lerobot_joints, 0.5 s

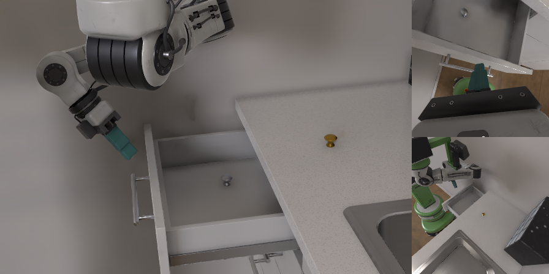R joints -58 84 -110 123 -95 110 155, 300 249 157, 56 -15 -82, 37 -84 41, 0. Torso joints 431. Camera 333 -888 761, 10 88 -46, 99 -14 -5
{"j1.pos": -58.0, "j2.pos": 83.7, "j3.pos": -109.7, "j4.pos": 122.8, "j5.pos": -94.8, "j6.pos": 110.5, "j7.pos": 155.0, "grip.pos": 0, "t1.pos": 431.4}

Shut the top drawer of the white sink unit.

{"j1.pos": -77.9, "j2.pos": 80.8, "j3.pos": -126.0, "j4.pos": 101.5, "j5.pos": -91.4, "j6.pos": 103.4, "j7.pos": 145.9, "grip.pos": 0, "t1.pos": 431.2}
